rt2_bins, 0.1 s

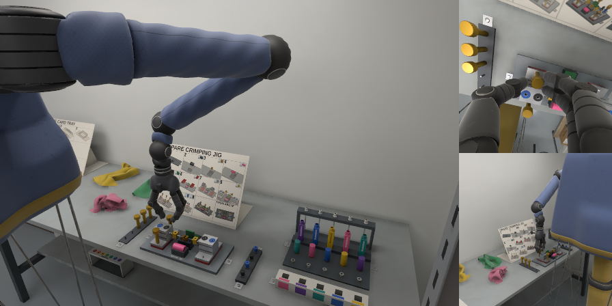R 491 -152 899, 0 -1 -100, 21 -98 0, 27, tips 0 -26 176, 15 24 178, -15 24 178. Base. Camera -276 -783 1543, 83 40 -38, 42 -91 -3

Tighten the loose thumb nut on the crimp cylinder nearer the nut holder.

0 128 128 128 128 128 165 210 128 128 128 128 128 128 128 128 128 128 128 128
